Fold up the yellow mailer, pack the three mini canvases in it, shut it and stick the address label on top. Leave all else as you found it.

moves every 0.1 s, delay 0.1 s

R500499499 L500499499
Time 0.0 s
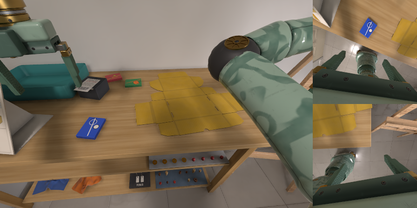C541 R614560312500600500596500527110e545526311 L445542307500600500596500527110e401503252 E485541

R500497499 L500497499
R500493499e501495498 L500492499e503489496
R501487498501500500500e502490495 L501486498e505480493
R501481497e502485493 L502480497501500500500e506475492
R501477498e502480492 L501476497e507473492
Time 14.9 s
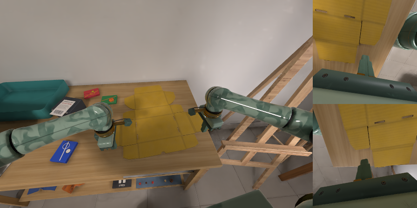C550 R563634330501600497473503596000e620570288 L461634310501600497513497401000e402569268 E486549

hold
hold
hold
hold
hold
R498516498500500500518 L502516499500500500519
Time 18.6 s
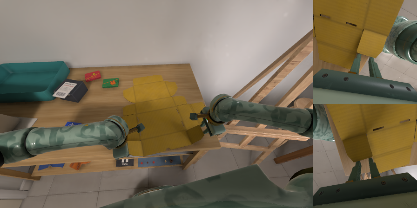C553 R560636313499599512478488597023e626570280 L474636291495599511528512405024e407574269 E487553

R469488493 L531488508
R467493492 L532494508
R466504491 L533504508
R468514492 L532513508
R474521494 L526520506e526518500
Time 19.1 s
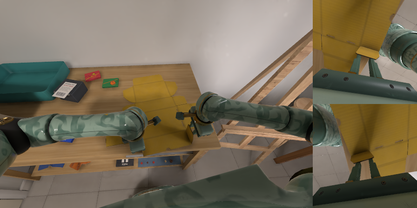C553 R543634308497599511478489597024e614580287 L491633295497599511528512405024e423575277 E487553

R480523495 L519523504
R487523495 L512524502
R493520497 L507520501
R497513499 L503513500
R500502499 L500502500
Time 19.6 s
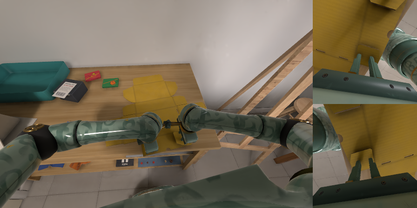C553 R535644306497599511478489597024e607587286 L499644297497599511528512405024e430582276 E487553

R503489501 L496488499
R508474502 L491473498
R516463503 L484463496
R522462506 L477462496
R525468518500499500500 L469468504500501500500
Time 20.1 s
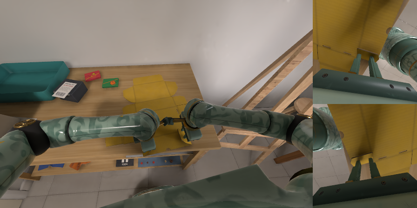C553 R539633307497599511478488597024e614579288 L494632296497599512528512405024e422573278 E487553

R525477530500498500500 L464478515499502501500
R520489540500497500500e507489500 L463490526499503501500
R515497545499497499500 L464498534499503501500
R512501547499497499500 L465501537499503500500e484501490
R512502549500497500500 L466502537500503500500
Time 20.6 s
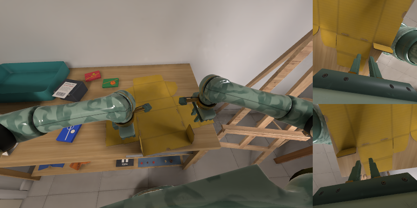C553 R550626326497599510474490596024e616573290 L475625308497599510524511404024e409569274 E487553

R511503549500496500500 L466503537500504501500
R510504548500496499500 L468505537499504501500
R506509547498498499500 L472509539497502499500
R502514546495499499500 L477514539495501498500
R498518545493500498500 L481519540493500498500
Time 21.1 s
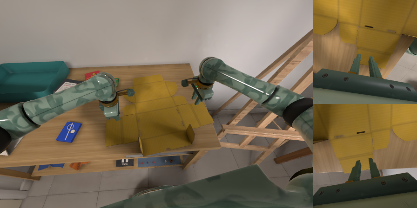C553 R554630353498600506469493595024e604575299 L459629329498600506519506402024e410569274 E487553

R495519540493500498500 L485520537493500498500
R496512523496500498500 L492512522496500499500
R498503507 L497503507
R500499500
hold
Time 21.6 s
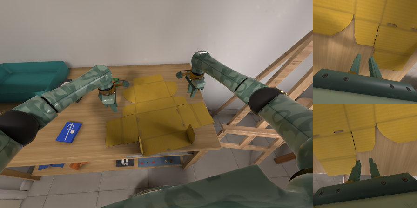C553 R553636366501600497468503595024e591575306 L453635341501600497518497402024e419569279 E487553

R500500500500500500500 L501500500500500500500
R500500500
hold
hold
L500500500
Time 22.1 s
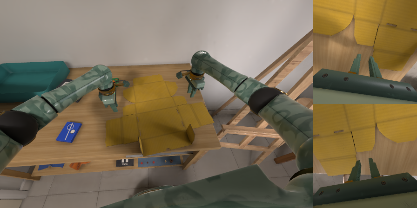C553 R553636366501600497468503595024e590575306 L453635341501600497518497402024e419569279 E487553

hold
R500499500
hold
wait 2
R501516501 L502516503
R501532503 L504531506
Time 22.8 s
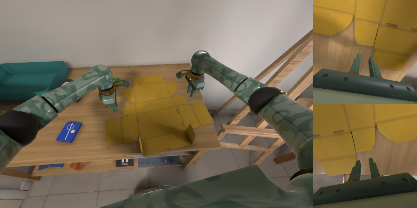C553 R553636367500600498468502595024e589576306 L453636342501600498518498402024e421570279 E487553

R500530502 L504530505
R499519501 L502519502
R499508499 L501508499
L500503499
hold
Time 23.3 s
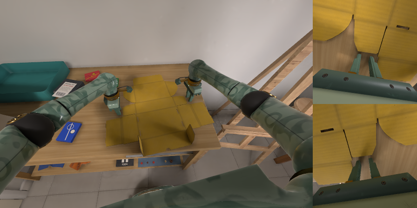C553 R553647368501600498468502595024e586579306 L455647344501600498518498402025e427574280 E487553

hold
R496501499 L503502499
R493500498 L506502500
R491500497 L510501501
R493499498501500500500 L510500501501501500500
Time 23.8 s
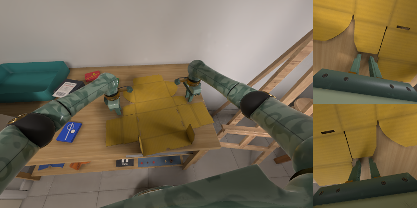C553 R551647367501600498468502595024e585579306 L456646344500600498519498402024e429573280 E487553

R496498500507500502500 L507499501507501502500
R497496500513501504500 L505497500513500502500
R497495498511506504500 L505497498511495501500
R496497497504510503500 L505497498505491499500
R496496499500507502500 L505495500501493498500
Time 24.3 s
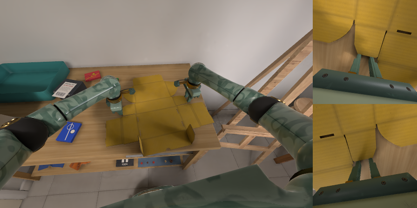C553 R550646367498599512475488596024e592581302 L457646344495599511523512404024e422575277 E487553

R496493498 L505493498
R496493488500500502500 L505494487500499498500
R496497478500499502500 L505497475500498498500
R496499473500498501500 L505499469
R495500472 L504499468500499499500
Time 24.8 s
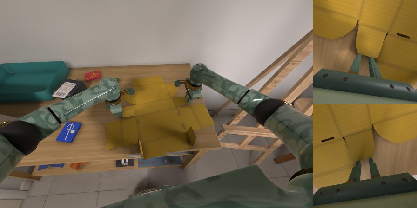C553 R550644361498599512478488597024e598581298 L458644337496599511529512405024e415576273 E487553

R495500472499499501500 L504500468500498499500
R496500472499499502500 L505500468
R496500472499498502500 L505500467499498499500
R496500472 L505499467
R495500472499499501500 L505499468500498499500
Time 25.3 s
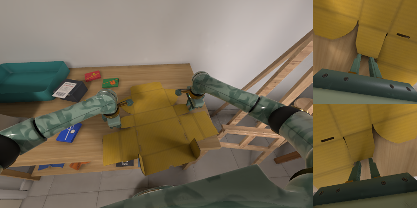C553 R550644346498599512474488596024e606582292 L458644320495599511532512406024e406578266 E487553

R495499473499499501500 L504499470
R493493482 L506493482
R492487491 L509486494
R488483495499500502500 L512482501
R485482495 L515482503
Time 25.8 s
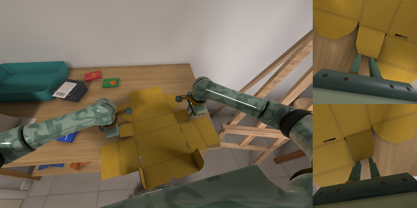C553 R549640338498599512473488596024e610580291 L460640311495599511533513406024e403576265 E487553

R479481493 L521481505
R474483492 L526483506
R470488491 L530488508500499498500
R468493491500500501500 L532493510
R467504490 L533504510
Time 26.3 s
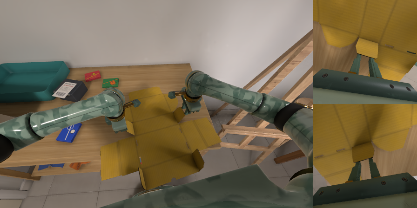C553 R537632334497599511473489596024e603580296 L472631314496599511533512406024e412573273 E487553

R468514491 L531514509
R474521492e477518498 L525520507
R481523493 L519523505
R488522495 L512523503
R493520497 L507521502
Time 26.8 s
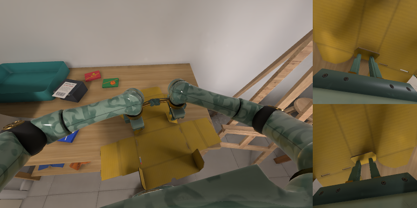C553 R523641330497599511473489596024e592588296 L485640318496599511534511407024e425579276 E487553

R497513499 L503512501
R500502500 L500502499
R503488501 L496488498
R508474503 L491473497
R515464504 L484463496
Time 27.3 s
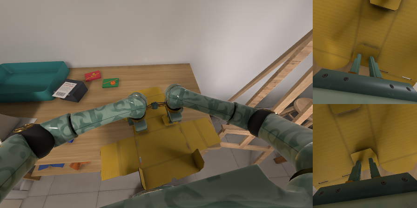C553 R523641329496599511473489596024e593586296 L485640318497599511534512407024e423577276 E487553

R521462504501500500500 L479462493
R528466501503501501500 L477467488502502501500
R534471494506501501500 L478473484505504502500
R536480483510502501500 L482481479509507504500
R533489477512503502500 L487488478511508505500
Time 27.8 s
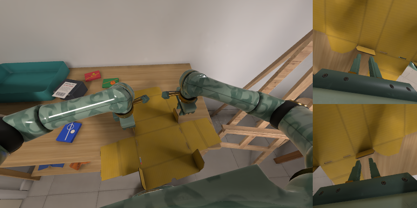C553 R537624329495598518475481595024e610577293 L475624312496598517529518406024e409569273 E487553

R522495483508502502500 L493494485508505503500
L498498494503502501500
L499500499
hold
R500499499
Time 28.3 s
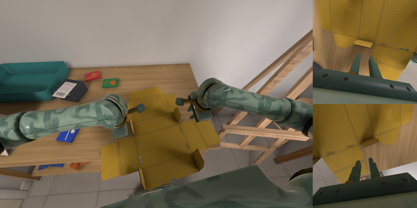C553 R544623324493596527478472593024e617574288 L472622307494596527522528407024e406569271 E487553

B496497501
B489492503
B481486505
B474481506
B468477507
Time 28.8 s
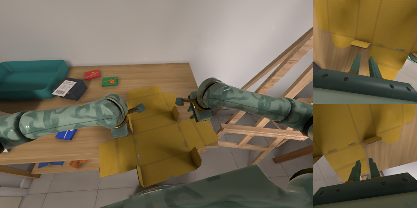C553 R544622324493596527478473594024e619574287 L473622307494596527522527406024e408569270 E487553

R501499499 B463474509
B461472510
B460472509
B461472509
B463473509
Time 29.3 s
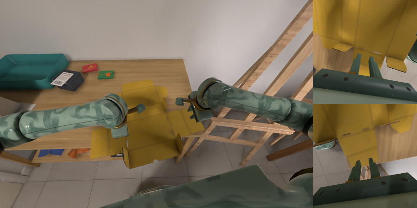C553 R544622324493596527478472593024e619574287 L472622307493596527522528406024e408569270 E487553

B467477508
B472481506
B480486505
B488491503
hold
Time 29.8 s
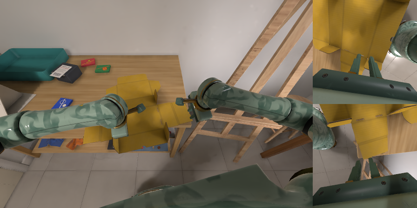C553 R544622324493596527478472593024e617574288 L472622307493596527522528407024e406569272 E487553

hold
hold
hold
hold
hold
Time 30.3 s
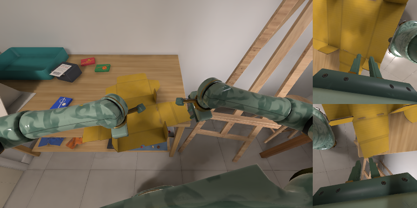C553 R544622324493596527478472593024e617574288 L472622307493596527522528407024e406569272 E487553

hold
R479501508496499503517 L502500489501500500524
R458503516492499507535 L505501479502500500540
R449504519490499508500 L505503476502500500540
R449504519490498508517 L506504478501500500531
